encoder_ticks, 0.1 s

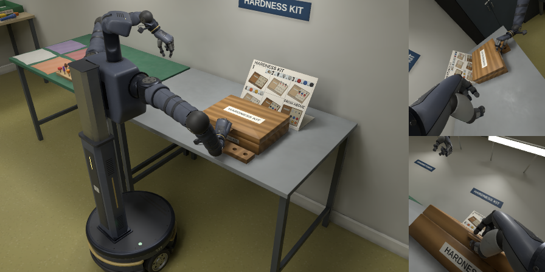R joints 92 97 -148 110 59 58 3, 401 -370 94, 76 42 -50, 44 24 87, 6, tips 15 32 124, 16 63 126, 6 43 75, -10 40 66, -22 39 59. L joints 116 46 -84 118 108 -66 6, 424 68 358, 10 4 -99, -37 93 0, 12, tips 15 -28 124, 15 -66 125, 7 -43 74, -10 -40 66, -21 -39 60. Torso joints 667. Base. Camera -859 -1468 1123, 60 59 -55, 69 -72 -1
3092,3157,364,3296,2724,2712,2076,6,15,32,124,16,63,126,6,43,75,-10,40,66,-22,39,59,3370,2576,1089,3387,3275,1293,2120,12,15,-28,124,15,-66,125,7,-43,74,-10,-40,66,-21,-39,60,667,0,0,2048

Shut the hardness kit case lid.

3067,3154,386,3297,2728,2715,2074,3,15,35,124,16,63,126,6,43,75,-10,40,66,-21,39,59,3370,2576,1089,3387,3275,1293,2120,12,15,-27,124,15,-65,125,7,-44,73,-10,-40,66,-21,-39,60,667,0,0,2048
